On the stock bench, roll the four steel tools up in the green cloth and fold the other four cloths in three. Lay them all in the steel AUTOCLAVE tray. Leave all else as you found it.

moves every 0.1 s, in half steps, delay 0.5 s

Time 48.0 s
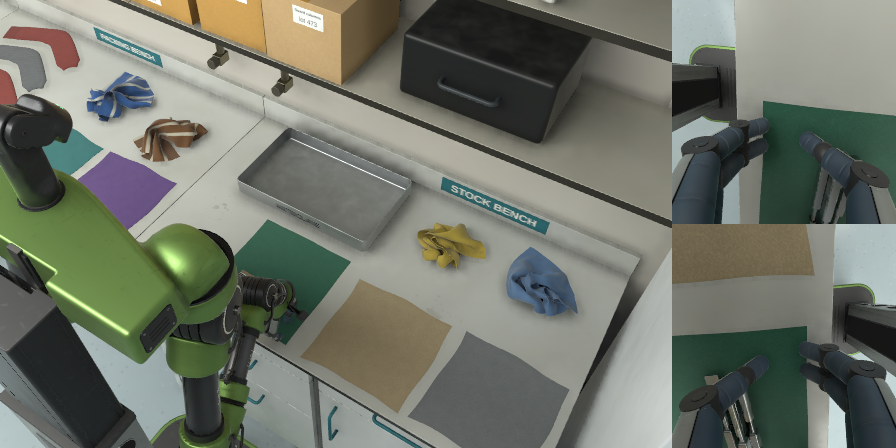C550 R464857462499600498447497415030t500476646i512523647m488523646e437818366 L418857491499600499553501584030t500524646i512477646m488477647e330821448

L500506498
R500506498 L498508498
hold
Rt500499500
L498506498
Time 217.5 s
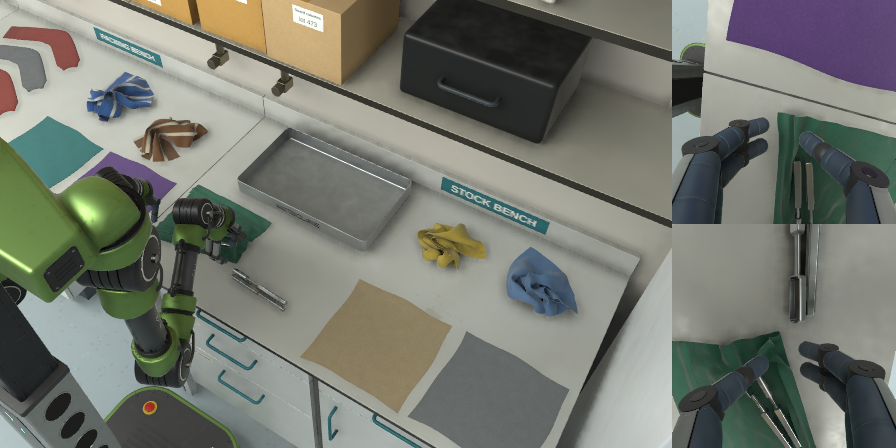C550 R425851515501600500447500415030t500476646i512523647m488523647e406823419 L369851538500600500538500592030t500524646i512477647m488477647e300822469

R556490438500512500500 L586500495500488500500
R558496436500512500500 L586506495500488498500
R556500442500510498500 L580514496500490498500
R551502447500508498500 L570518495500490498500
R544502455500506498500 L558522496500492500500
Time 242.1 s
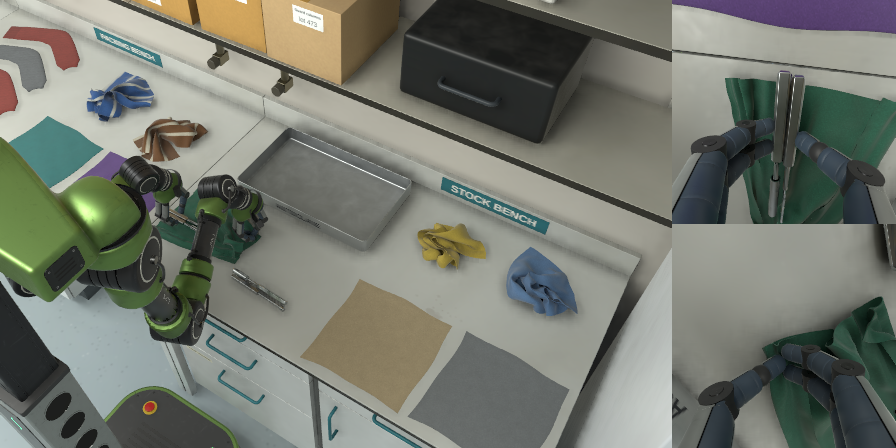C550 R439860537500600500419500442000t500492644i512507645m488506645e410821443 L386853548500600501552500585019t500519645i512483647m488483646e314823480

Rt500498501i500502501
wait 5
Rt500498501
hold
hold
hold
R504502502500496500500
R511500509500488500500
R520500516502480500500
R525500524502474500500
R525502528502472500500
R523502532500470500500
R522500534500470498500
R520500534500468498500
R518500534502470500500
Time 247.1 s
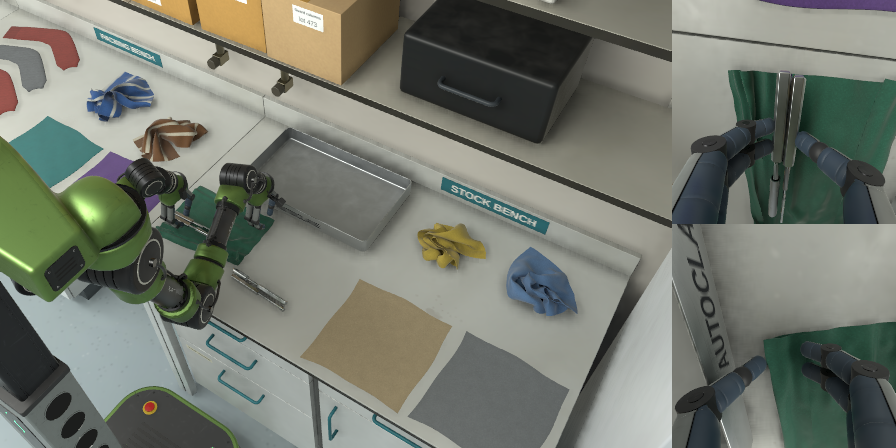C550 R447856549500600500447500415034t500474646i512525646m488525647e415817453 L390853546500600501552500585019t500519645i512483647m488483646e315823482

R496476384498508500500 L517502488
R496484382498508500500 L517504488
R496494380 L515508488
R494502382498506500500 L513510489
R494510386500506500500 L511514489
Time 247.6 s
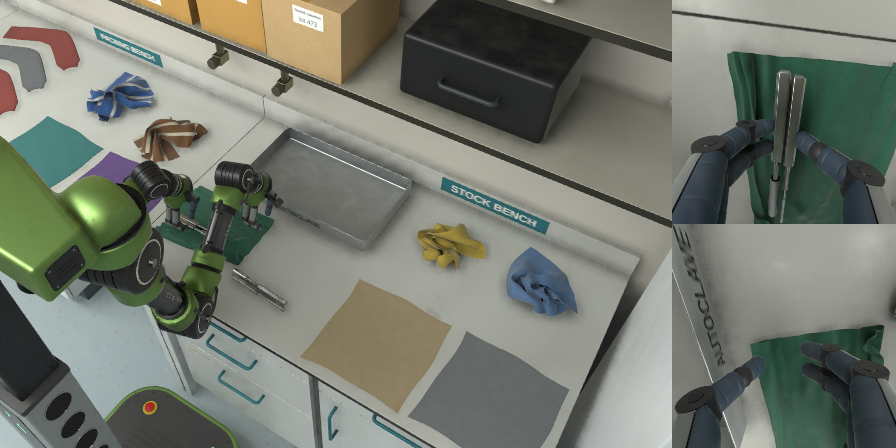C550 R447847539500600501444501417034t500473646i512525646m488525647e413820446 L394853544500600500552500585019t500519645i512483647m488483646e317823483

R495516394500506500500 L509514489
R494522406500506500500 L505516491
R496524420 L503516494
R495522434498504500500 L502516496
R496520446 L500514498
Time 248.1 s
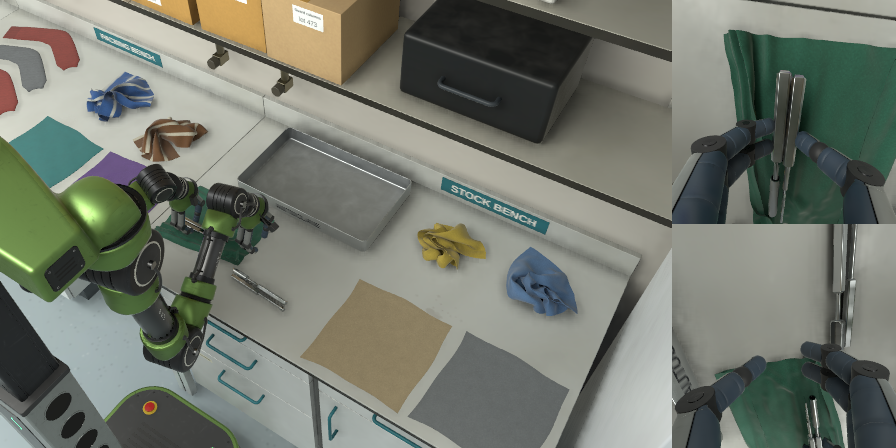C550 R446844516500600501440500420034t500473646i512525646m488525647e408823428 L397855542500600500552500585019t500519645i512483647m488483646e318823483

R496512464
hold
hold
hold
hold
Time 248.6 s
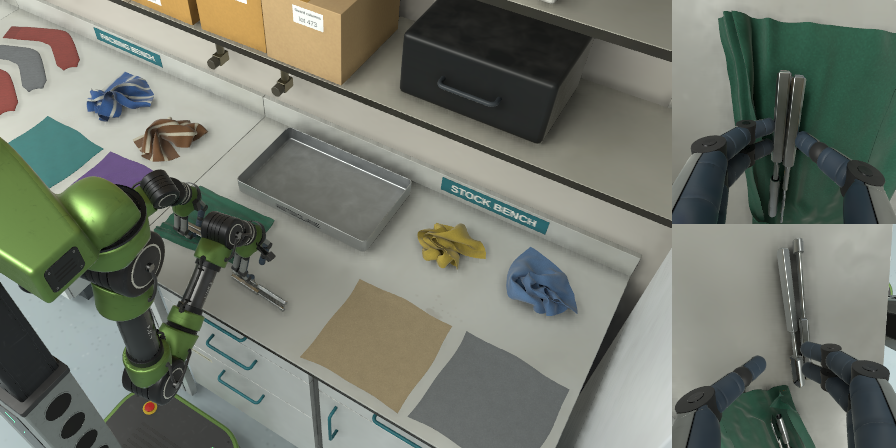C550 R445848498500600501437500422034t500473646i512525646m488525647e401823411 L399858540500600500552500585019t500519645i512483647m488483646e318823483

R498502498
R496504500 Lt500485494i500512495m500512496
R492506501 Lt500496499i500502499m500502499
R490506501500498500500 L500496498t500504501i500495500m500495500
R490508503500496500500 L500486498t500505501i500494500m500494500
R490510503 L500474498t500505501m500494500
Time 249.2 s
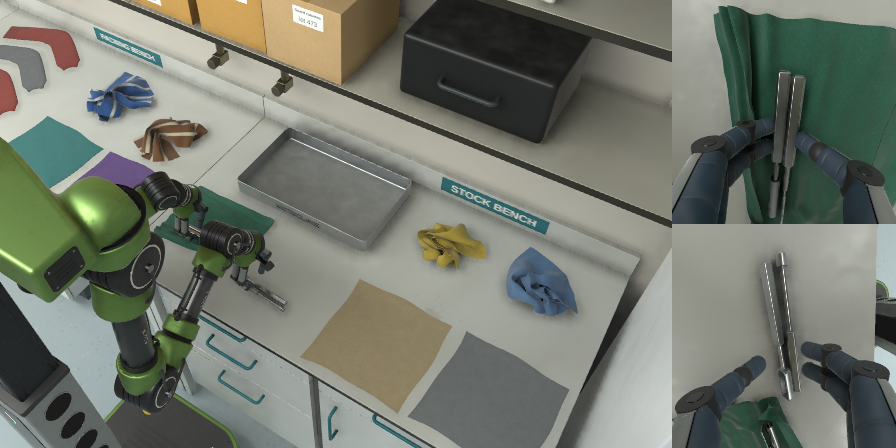C550 R445850494500600500437500422034t500473646i512525646m488525647e399822407 L399859541500600500552500585019t500519645i512483647m488483646e318823483

R490512503500496500500 L498460498t500503500m500497500
R490512501 L494450501t500501500i500499500
R490512501500496500500 L477448506500496500500m500501500
R492512501 L453452515500494500500t500499500
R494514501502496500500 L428460521500492500500
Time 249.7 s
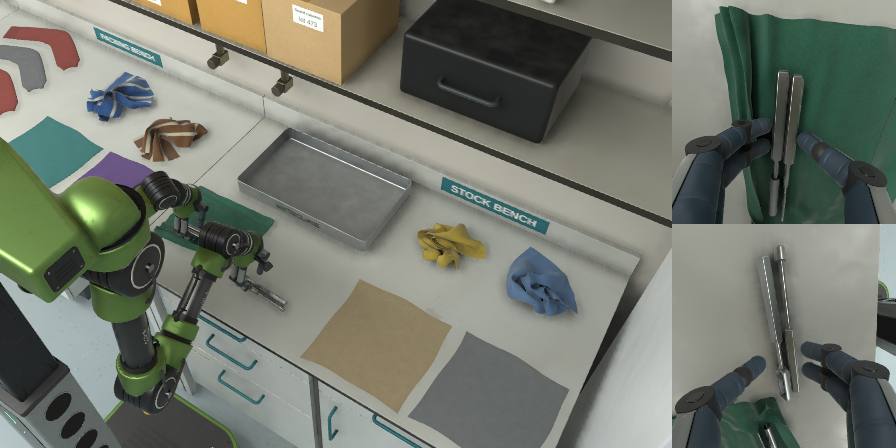C550 R444851495500600500438500422034t500473646i512525646m488525647e399822406 L399858540500600500552500585027t500523646i512478647m488478647e318823483

R496514500 L408466527500490500500
R496516498 L399472531500490500500
R496514498 L396476529500490500500
R498514500 L400482526500490500500
R498514500 L408486522500490502500
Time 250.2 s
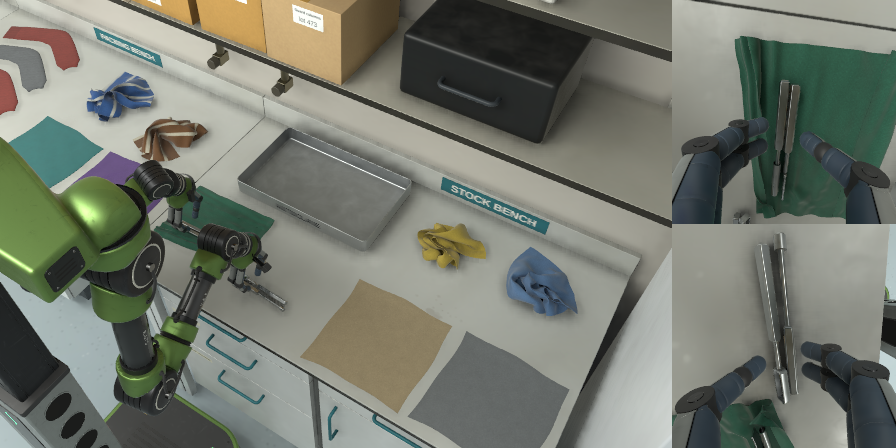C550 R442854495500600500440500420034t500473646i512525646m488525647e399822405 L395849542500600500550500586030t500524646i512477647m488477647e318823483

R500514500 L419490518502490502500
R498514498 L429492513502490502500
R500510498 L443496510502492500500
R498508498 L454496507500492500500
L470498503
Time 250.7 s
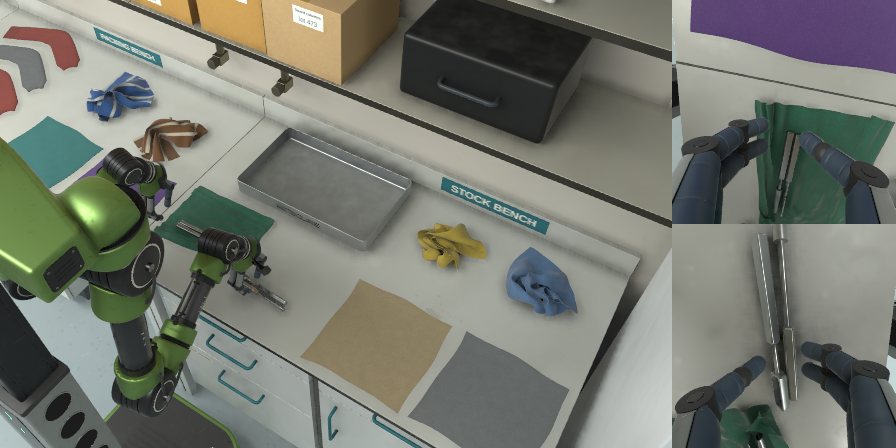C550 R442857495500600500441500420034t500473646i512525646m488525647e399822404 L376844548501600500544500590030t500524646i512477647m488477647e311823478

hold
hold
R500500498
hold
hold
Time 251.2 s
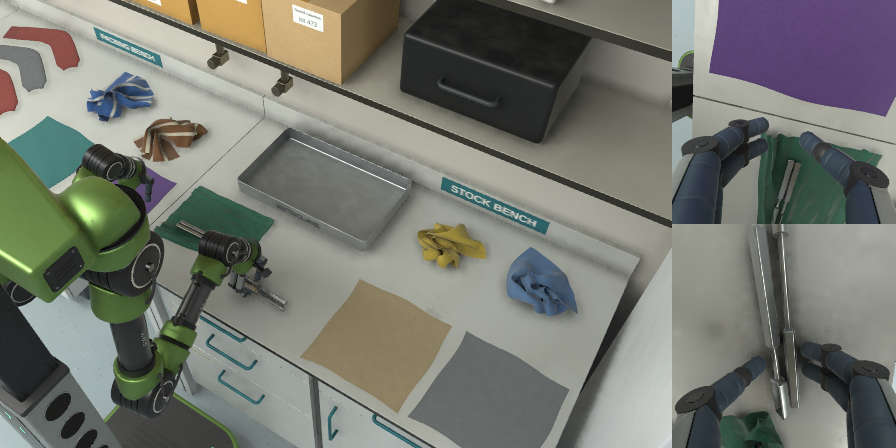C550 R442859495500600500440500420034t500473646i512525646m488525647e398822403 L364843551501600500539500592030t500524646i512477647m488477647e307823473

Rt500505500i500495500m500495500
hold
Rt500505500i500495500m500495500
Rt500505500i500495500m500495500
Rt500505500i500495500m500495500
Rt500505500i500495500m500495500
Rt500499500i500495500m500494500
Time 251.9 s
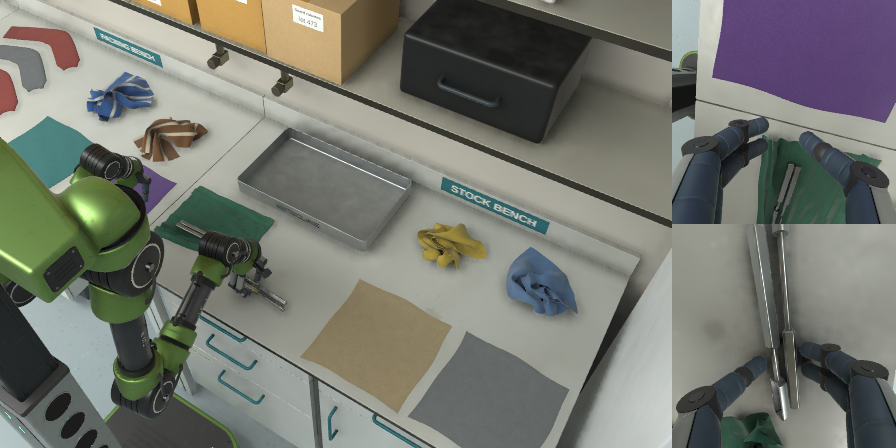C550 R442860495500600500440500420030t500476646i512523647m488523647e398822403 L362843551500600500538500592030t500524646i512477647m488477647e307823473

Rt500503499i500498499m500497499
Rt500511496i500493497m500492497
Rt500519492i500489495m500488495
Rt500520491i500487495m500486494
Ri500486495
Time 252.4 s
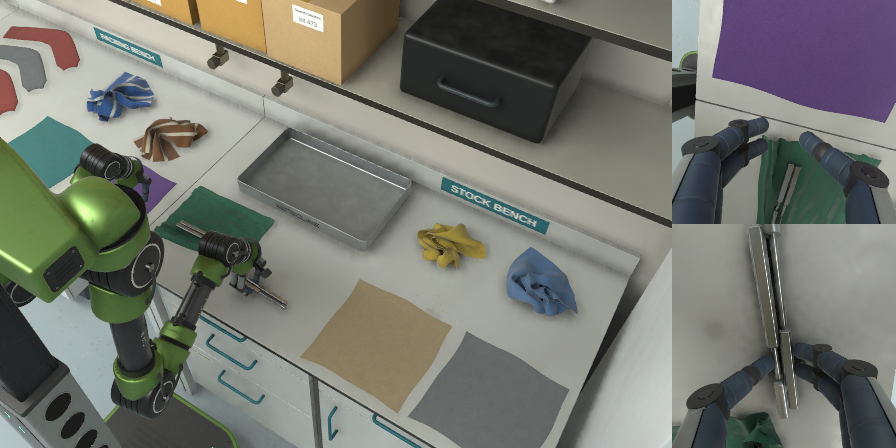C550 R442860495500600500441500420019t500480646i512516647m488516647e398822403 L362843551500600500538500592030t500524646i512477647m488477647e307823473

Rm500485494
hold
hold
hold
Rt500518493
Ri500486494
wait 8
R500492500
R500482500
R502472504
R503470508500498500500t500515494i500486495m500485494
R505470514500496500500t500513494i500489496
R506470519t500509496i500493498m500492497
R506470523498496500500t500510495
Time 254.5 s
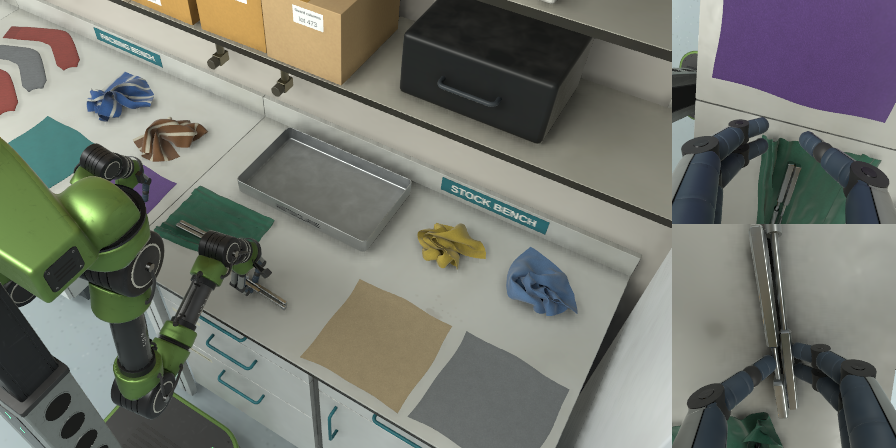C550 R442859496500600501441501420013t500486644i512515646m488515646e398822404 L362843551500600500538500592030t500524646i512477647m488477647e307823473

R507472527498496500500t500511495i500493497m500492497
R507476525
R504480522500496500500
R503488514
hold
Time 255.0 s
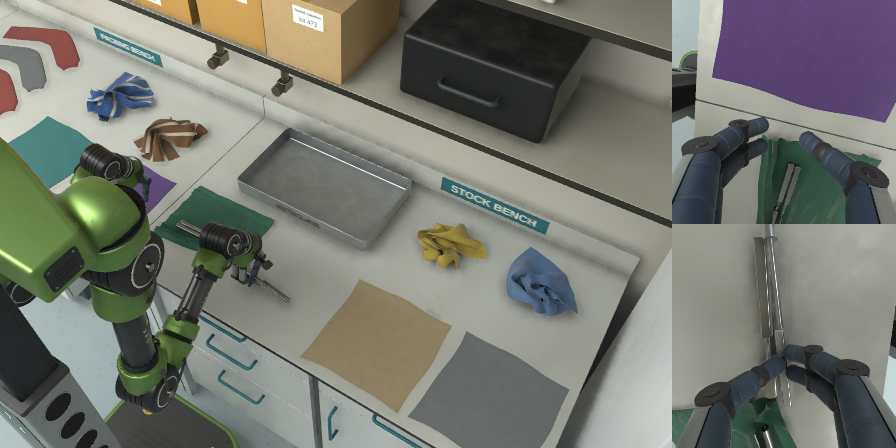C550 R443854498500600501442500419000t500492642i512508644m488508644e400822407 L362843551500600500538500592030t500524646i512477647m488477647e307823473

hold
hold
R497496510
R494496523
R490494537500498500500
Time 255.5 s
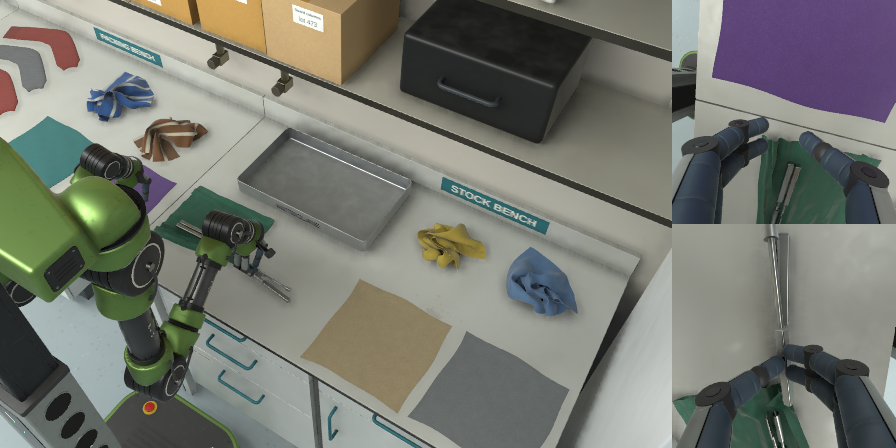C550 R444850503500600500444500417000t500492643i512508644m488508644e403823413 L362843551500600500538500592030t500524646i512477647m488477647e307823473

R487494550
R478496559500496498500
R471496565
R457496567502496500500
R448496566502496500500
R440498560
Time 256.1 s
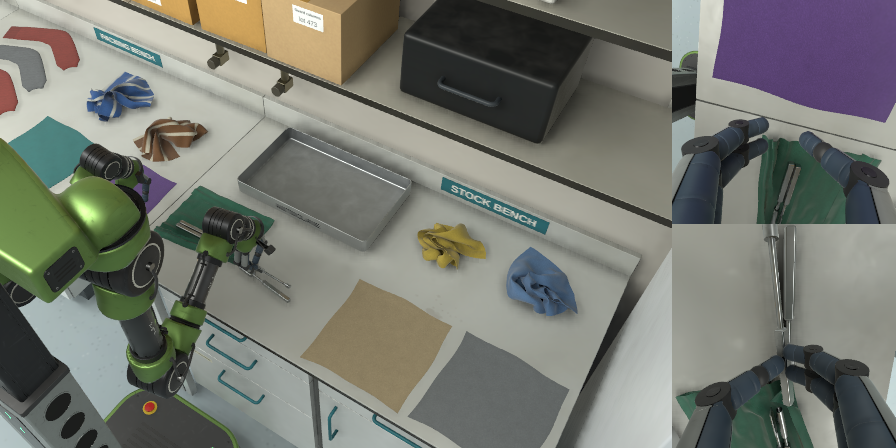C550 R444849506500600500444500417000t500492643i512508644m488508644e404823416 L362843551500600500538500592030t500524646i512477647m488477647e307823473

R433500557
R429502554
R429502552
R429504550
R429504550
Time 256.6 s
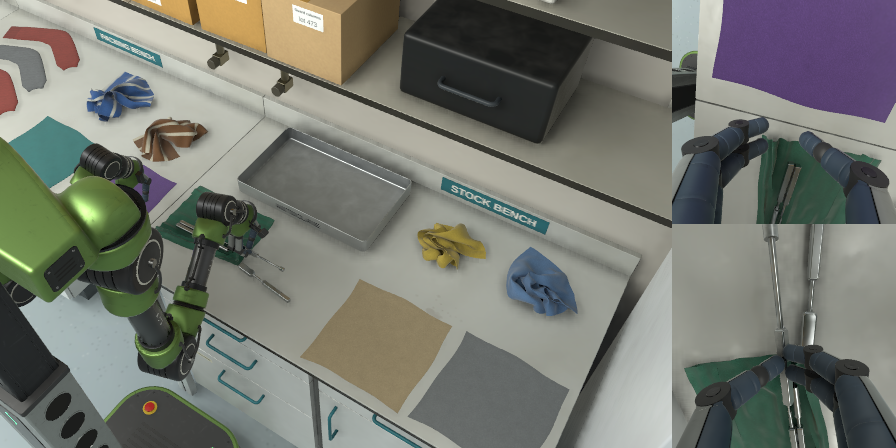C550 R438849518500600500446500416000t500492643i512508644m488508644e407823425 L362843551500600500538500592030t500524646i512477647m488477647e307823473

R426506548
R426506548
R428510546
R430512541
R437518537
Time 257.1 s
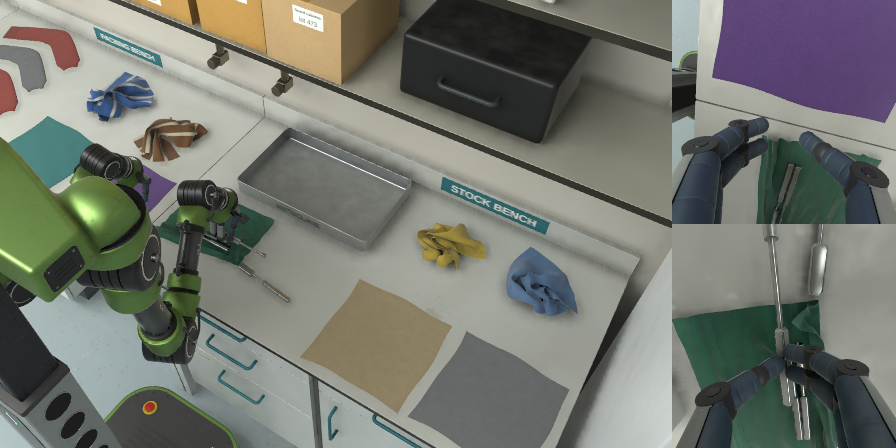C550 R424850530501600500447500415000t500492643i512508644m488508644e407823433 L362843551500600500538500592030t500524646i512477647m488477647e307823473

R445520530
R456520525
R466518518
R479514508
hold
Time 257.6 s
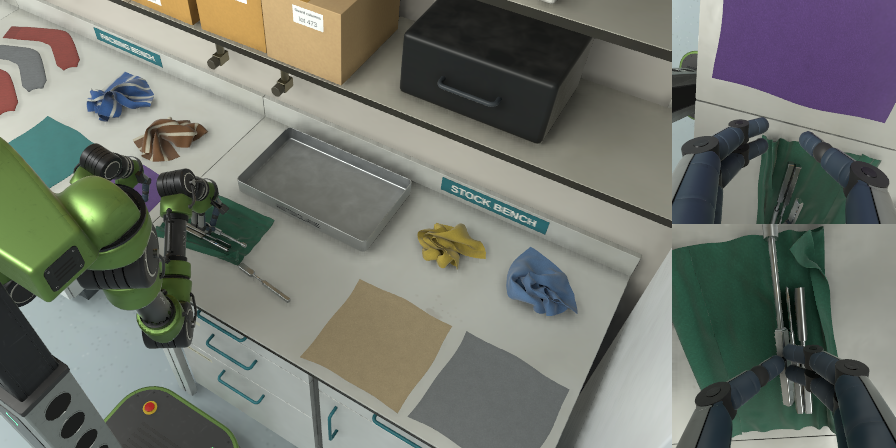C550 R410852539501600500447500415000t500492643i512508644m488508644e405821442 L362843551500600500538500592030t500524646i512477647m488477647e307823473

hold
hold
hold
hold
hold
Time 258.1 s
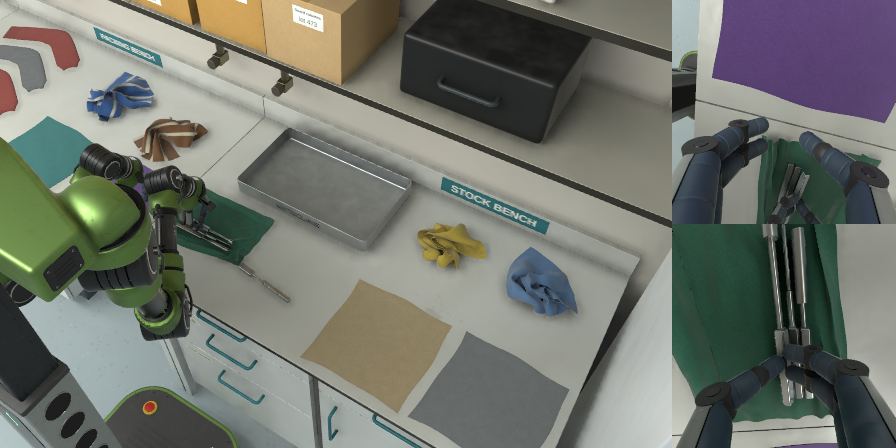C550 R402855544501600500447501415000t500492643i512508644m488508644e403820446 L362843551500600500538500592030t500524646i512477647m488477647e307823473

hold
R502496498
hold
hold
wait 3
R500500498t500509495i500495498m500494497
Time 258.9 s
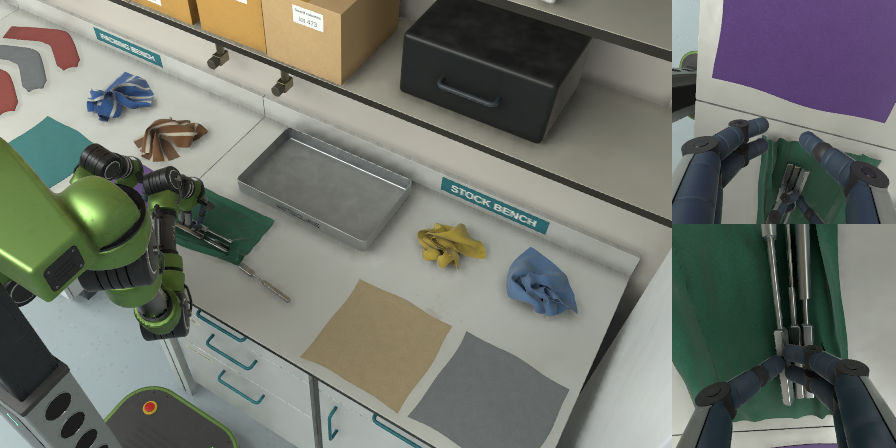C550 R401856544500600500447501415000t500492643i512507643m488508644e402820446 L362843551500600500538500592030t500524646i512477647m488477647e307823473

R500502498t500501499i500502501m500501500
R500504498t500491502i500510503m500509502
Rt500487503i500512503m500512503
Rt500488503i500511502m500511502
Ri500506501m500506501
Rt500498500i500505501m500503501
Rm500502501
hold
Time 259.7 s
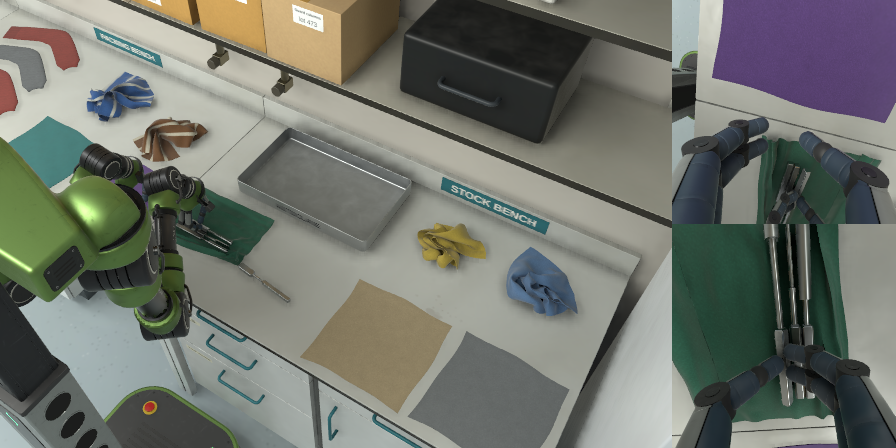C550 R401856544500600500447501415007t500488644i512512645m488512645e402820446 L362843551500600500538500592030t500524646i512477647m488477647e307823473

Rm500502500
hold
hold
hold
R502488498500500500500m500499500
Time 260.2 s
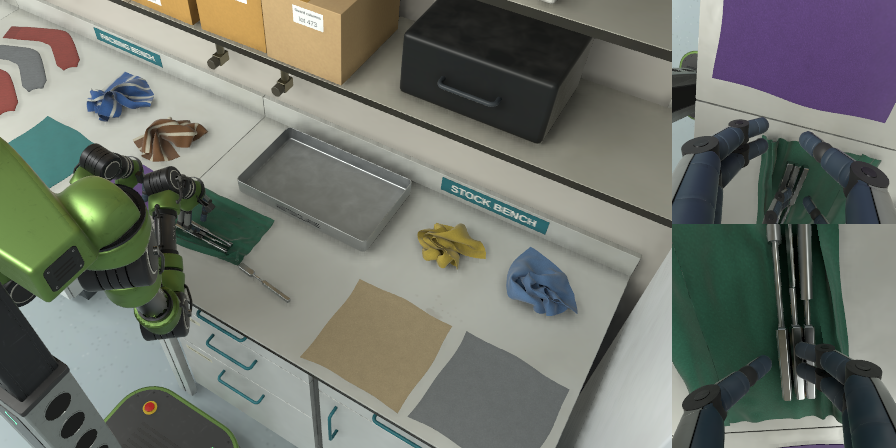C550 R401856544500600500447500415024t500479645i512520646m488519646e402820446 L362843551500600500538500592030t500524646i512477647m488477647e307823473

R504476496
R511460491
R520454482500502500500i500499500
R537458466
R551466451500504500500
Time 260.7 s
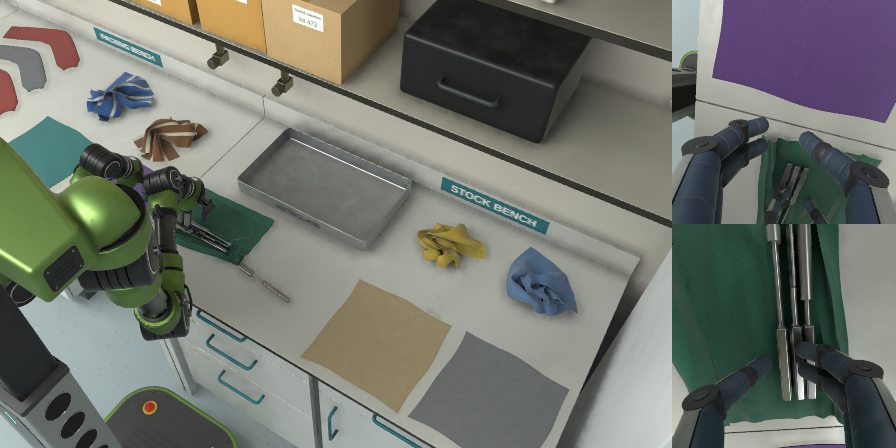C550 R401856544500600500447500415025t500479645i512521646m488521646e402820446 L362843551500600500538500592030t500524646i512477647m488477647e307823473

R566474435
R573480426498504500500
R580484419498504500500
R582486417
R584490415500504500500
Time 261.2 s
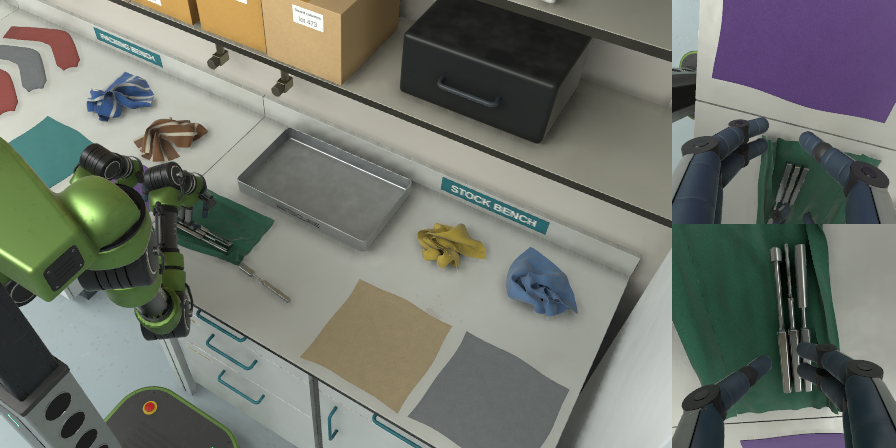C550 R404850542500600500446500416024t500479645i512521647m488520646e403820445 L362843551500600500538500592030t500524646i512477647m488477647e307823473

R584492415500504500500
R584496415500506500500
R584498415500508500500
R582502417500510498500
R580508419498510498500
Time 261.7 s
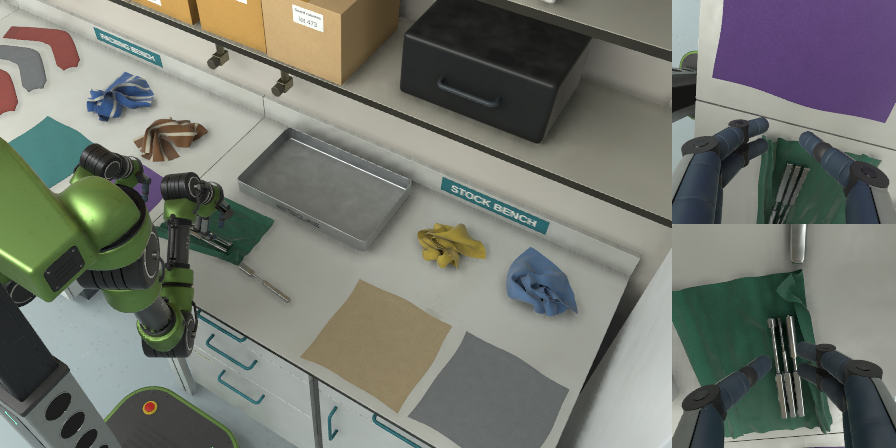C550 R420846527500600500444500417024t500479645i512520647m488520646e406823431 L362843551500600500538500592030t500524646i512477647m488477647e307823473

R575512424498510498500
R569514431500508498500
R560516440500508500500
R551516447500508500500
R542514456
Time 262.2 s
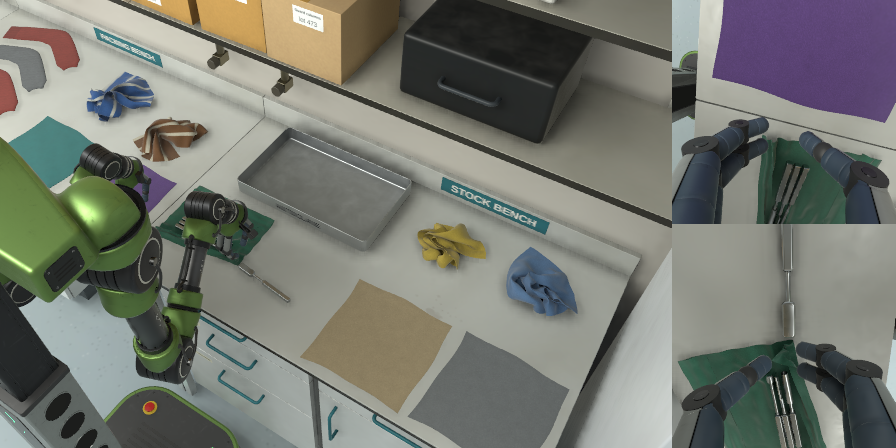C550 R437845511499600500440500420024t500479645i512520647m488520646e405823419 L362843551500600500538500592030t500524646i512477647m488477647e307823473

R533512464500506498500
R522508476
hold
hold
hold
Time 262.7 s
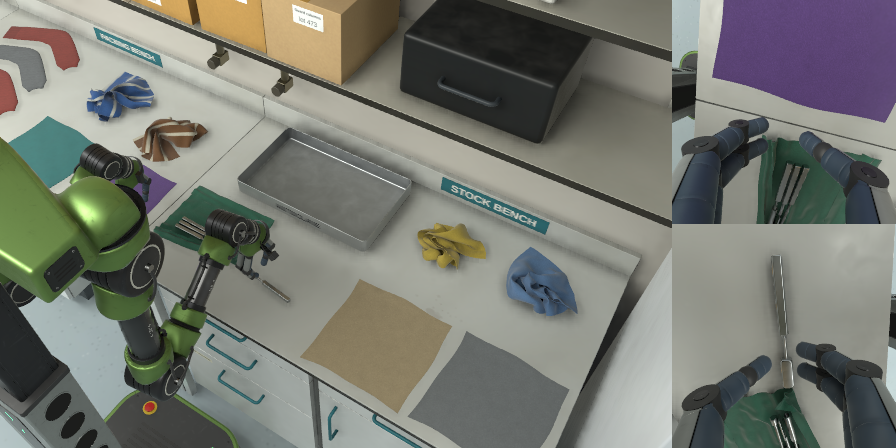C550 R449848498499600500436499424024t500479645i512520647m488520646e402823413 L362843551500600500538500592030t500524646i512477647m488477647e307823473

hold
hold
hold
hold
R498500498
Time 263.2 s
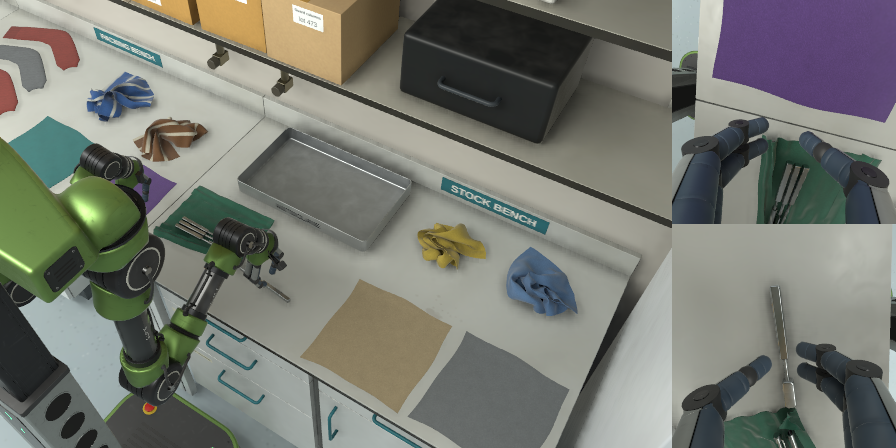C550 R453850495500600500434500425024t500479645i512520647m488520646e400823412 L362843551500600500538500592030t500524646i512477647m488477647e307823473

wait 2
R502506500
R504514500500498500500
R506524497
R508530497
R506534495500498500500
R504536496
R502532496
R500528498
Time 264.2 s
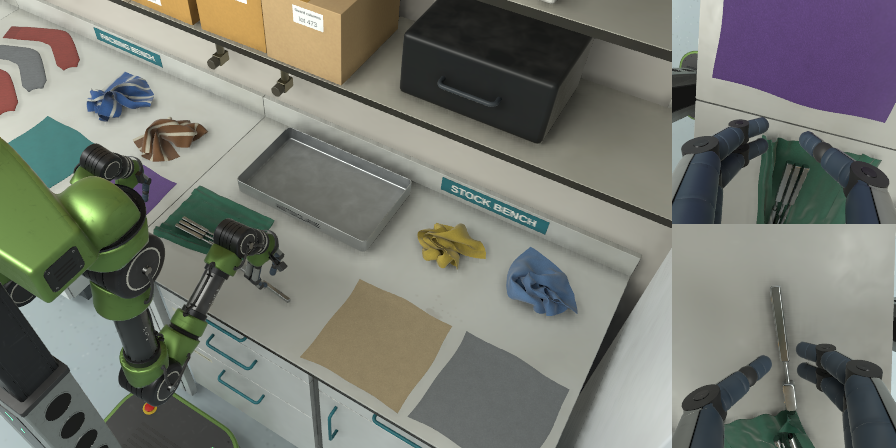C550 R453851495500600500434500425024t500479645i512520647m488520646e400823411 L362843551500600500538500592030t500524646i512477647m488477647e307823473

R500518498
hold
hold
hold
Rt500504500i500496500m500496500
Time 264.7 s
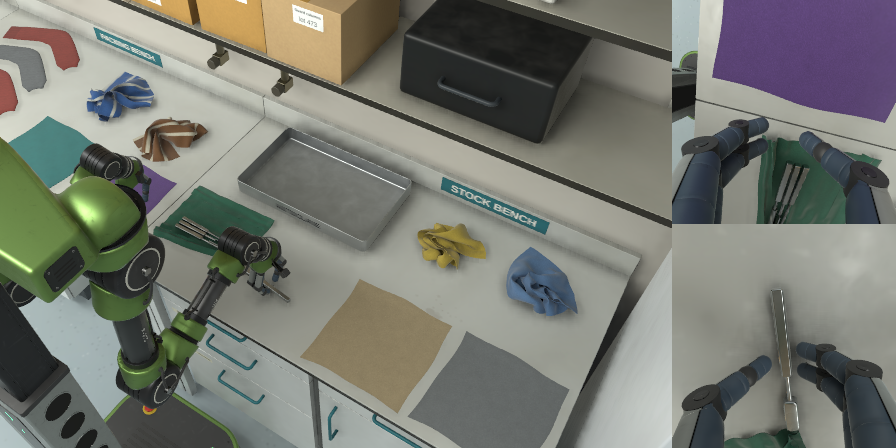C550 R454858494500600500435499424024t500479645i512520647m488520646e399823410 L362843551500600500538500592030t500524646i512477647m488477647e307823473

Ri500495500
Rt500504500i500495500m500495500
Rt500504500i500495500m500495500
Rt500504500i500495500m500495500
Rt500504500i500495500m500495500
Rt500502500i500495500m500498500
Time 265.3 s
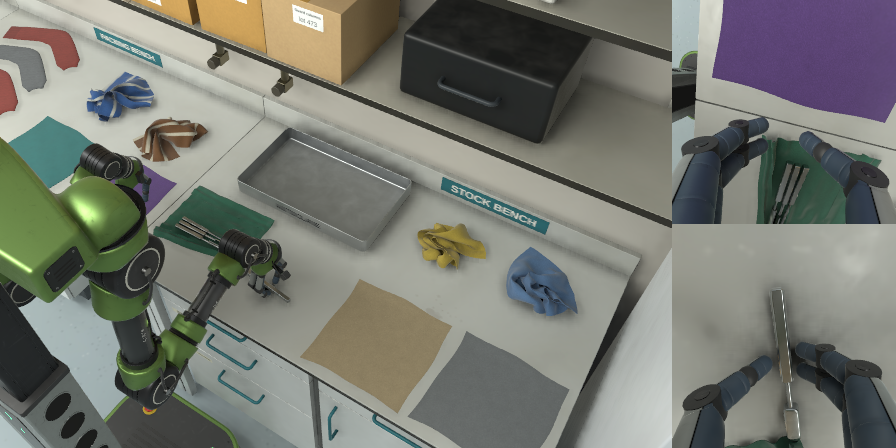C550 R454860494500600500435500424021t500481645i512519647m488518646e399823410 L362843551500600500538500592030t500524646i512477647m488477647e307823473

Rt500504499i500497499m500497499
Rt500512495i500491496m500491496
Rt500519490i500486493m500485493
Rt500520490i500484493m500484493
Ri500484493m500484493
hold
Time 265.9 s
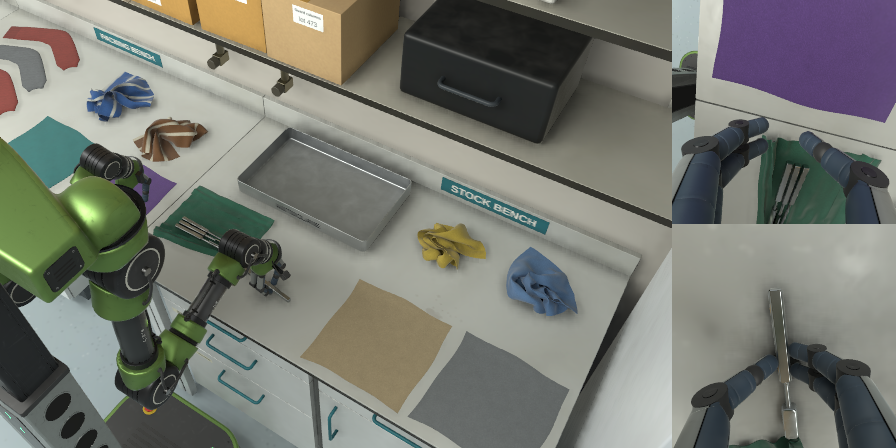C550 R454860494500600500435500424010t500485646i512512647m488513647e399823410 L362843551500600500538500592030t500524646i512477647m488477647e307823473

hold
hold
hold
R500486498
R498474500
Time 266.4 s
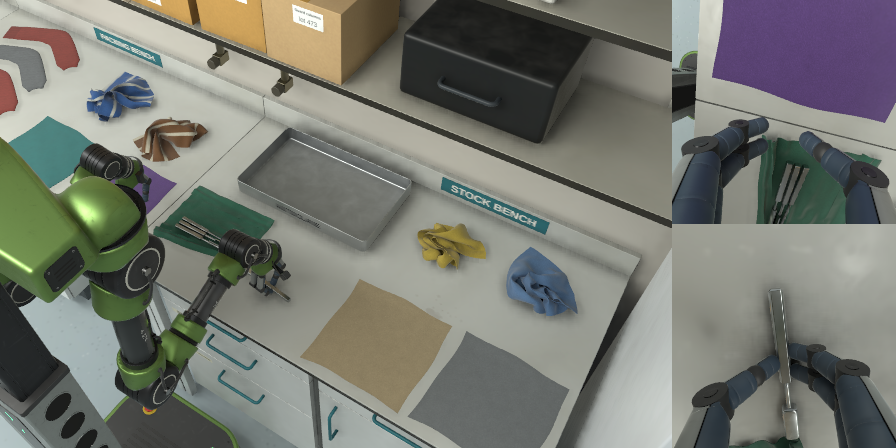C550 R454860494500600500435500424007t500488644i512512646m488512646e399823410 L362843551500600500538500592030t500524646i512477647m488477647e307823473

R494458505502498500500
R487452513502496500500
R473450529500494500500
R458458544500492500500
R445468556500490500500
R438480561500490500500
R434490561500492500500
R432494561502494500500
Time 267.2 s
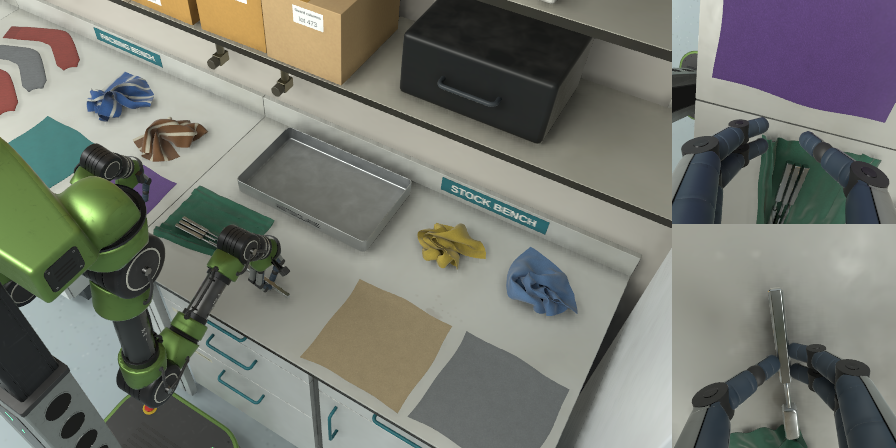C550 R454855495500600500436500424007t500488644i512512646m488512646e400823411 L362843551500600500538500592030t500524646i512477647m488477647e307823473

R430498559502494500500
R428498560500494502500
R428498560500494502500
R428498560500494502500
R428498558
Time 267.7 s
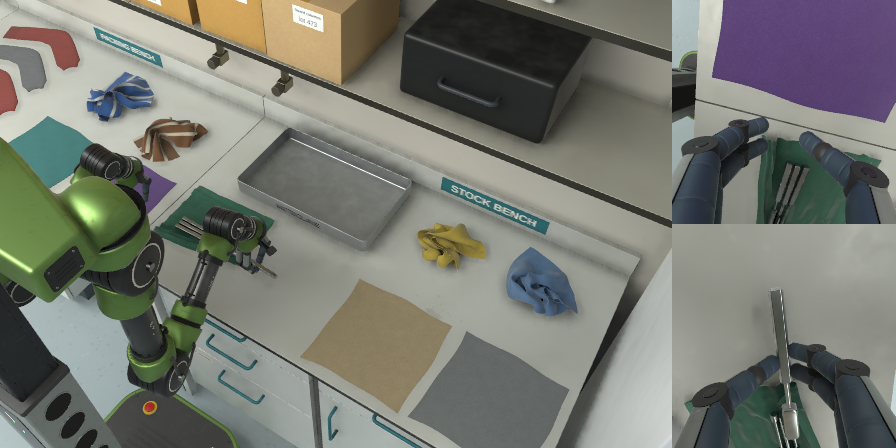C550 R444849506500600500440500420007t500488644i512512646m488512646e404823416 L362843551500600500538500592030t500524646i512477647m488477647e307823473

R427498556500494500500
R425500554500494500500
R427502550
R432510543
R441518536
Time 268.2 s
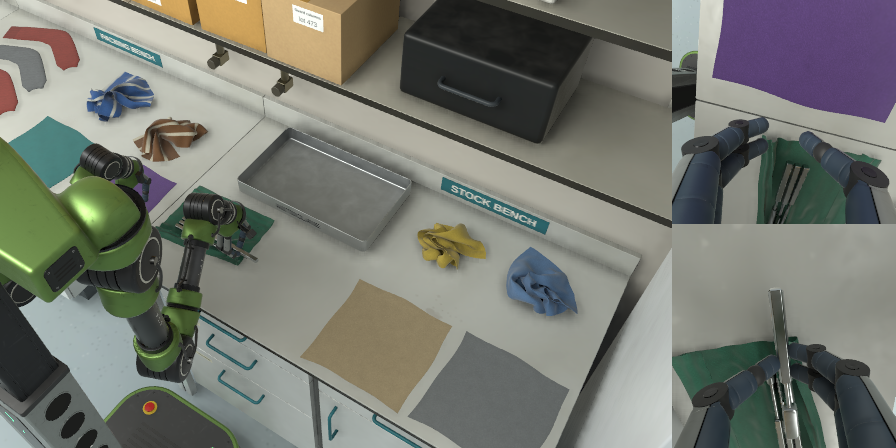C550 R430849518500600500443500418007t500488644i512512646m488512646e406823424 L362843551500600500538500592030t500524646i512477647m488477647e307823473

R454522527
R468522519
R479516510
hold
R496502500502498500500
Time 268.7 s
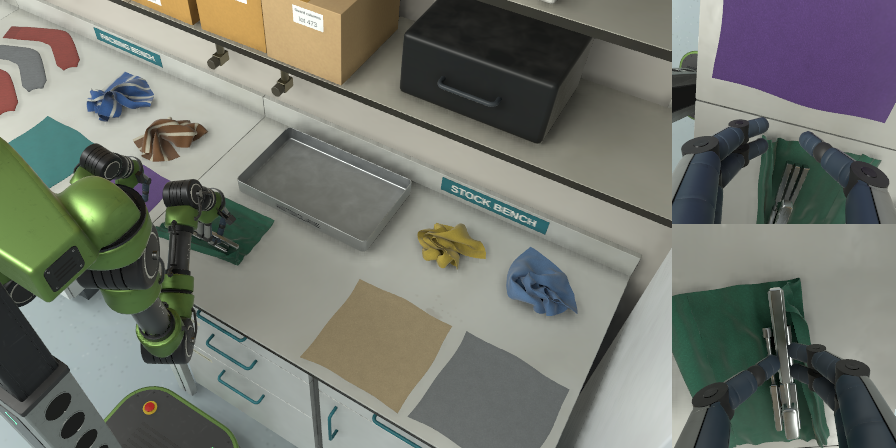C550 R416850529500600500446500416007t500488644i512512646m488512646e406823433 L362843551500600500538500592030t500524646i512477647m488477647e307823473

hold
hold
hold
hold
hold
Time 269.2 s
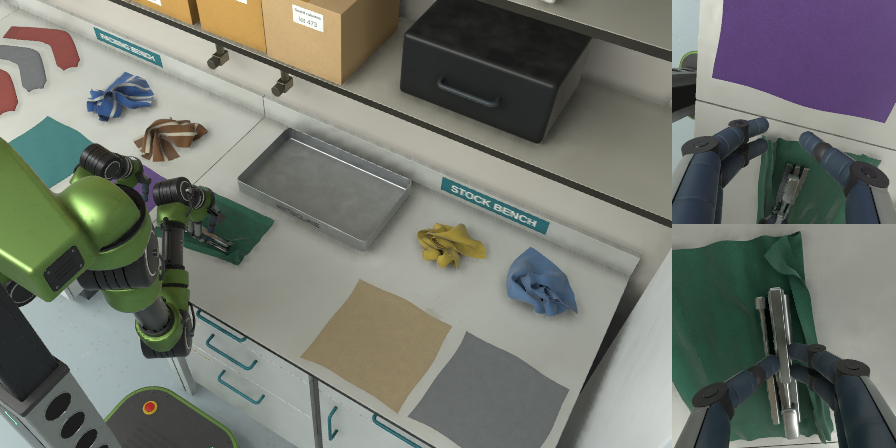C550 R410854533500600500446500416007t500488644i512512646m488512646e405822435 L362843551500600500538500592030t500524646i512477647m488477647e307823473

Rt500518492i500483492m500483492
R502498498
hold
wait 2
R500502498
R500506498
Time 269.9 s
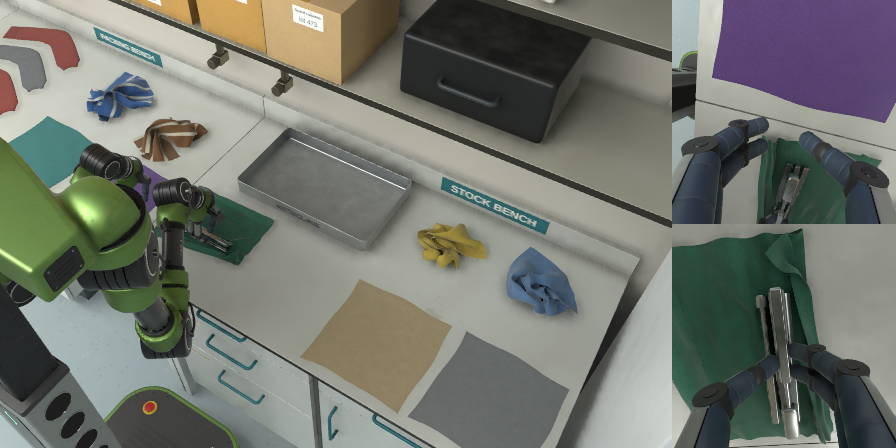C550 R410854533500600500447501415007t500488644i512512646m488512646e405822435 L362843551500600500538500592030t500524646i512477647m488477647e307823473

R500508498
R500508496500500502500
R498508496
R498508496
hold
R500502498
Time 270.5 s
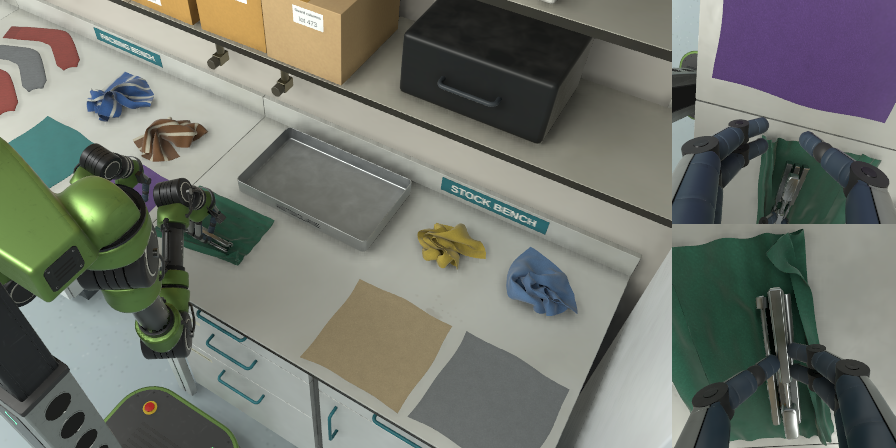C550 R410854533500600500447501415007t500487644i512511646m488512646e405822435 L362843551500600500538500592030t500524646i512477647m488477647e307823473

hold
hold
R500500498t500509497i500491497m500491497
Rt500501500i500499500m500499500
Rt500499500i500502500m500502500
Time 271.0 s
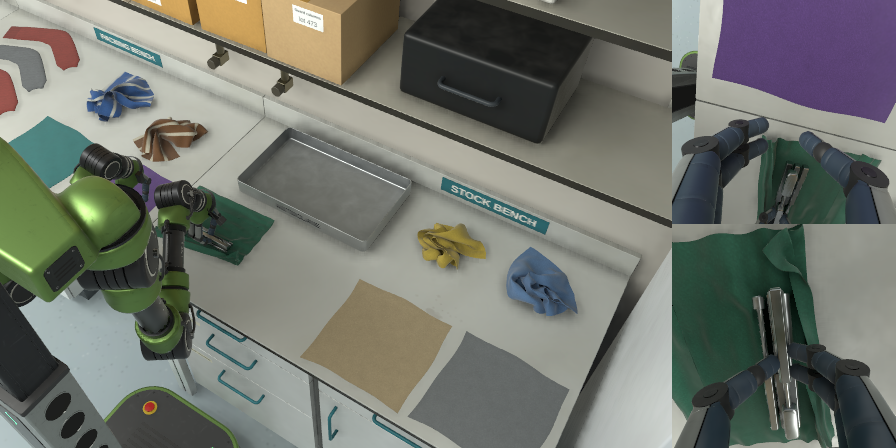C550 R410856533500600500447500415007t500487644i512511646m488512646e405822434 L362843551500600500538500592030t500524646i512477647m488477647e307823473

Rt500498500i500503500m500503500
Rt500496499i500503499m500503499
Rt500493500i500507500m500506500
hold
hold
Rm500502500
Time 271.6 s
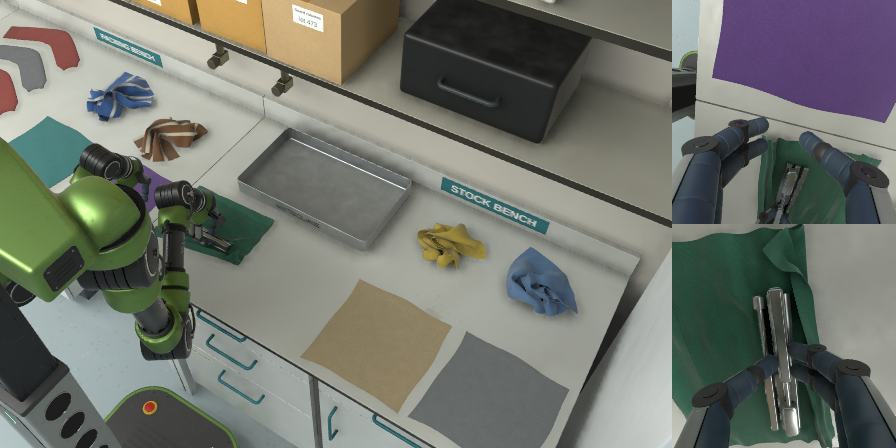C550 R410856533500600500447500415010t500486645i512513647m488513647e405822434 L362843551500600500538500592030t500524646i512477647m488477647e307823473

hold
Rm500501500
hold
R500492498
R500480498
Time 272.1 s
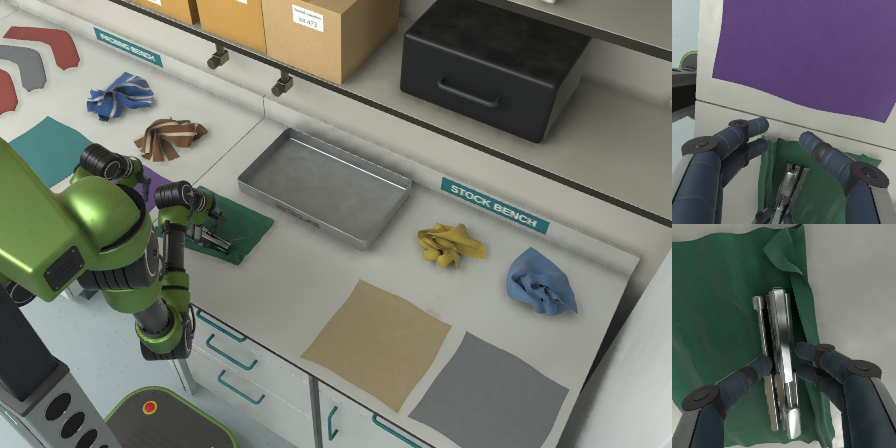C550 R410856533500600500447500415024t500479645i512520647m488520647e405822434 L362843551500600500538500592030t500524646i512477647m488477647e307823473

R502466496 L503500494
R507456491 L509504489
R522456480 L516510482
R540464462498502498500 L522514476
R557476448 L525518471
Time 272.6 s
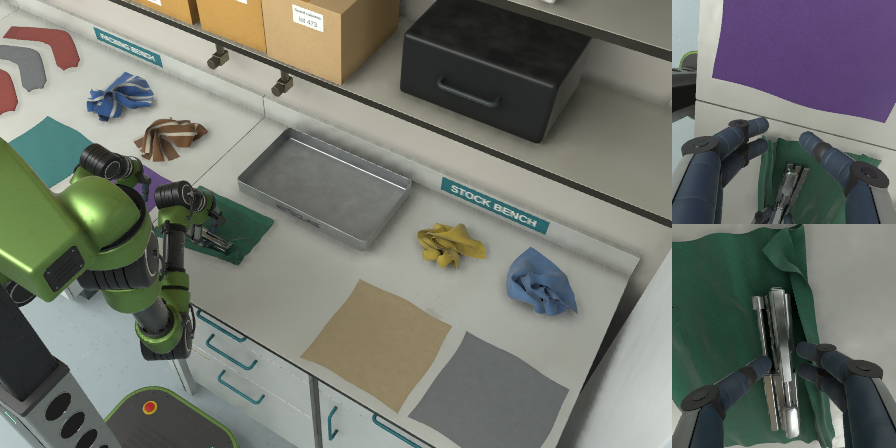C550 R410856533500600500447500415025t500479645i512521647m488521647e405822434 L362843551500600500538500592030t500524646i512477647m488477647e307823473

R566486439 L529520469
R568494439 L531520467
R563500445 L529520467
R554506454 L527518469
R541510464 L523516473
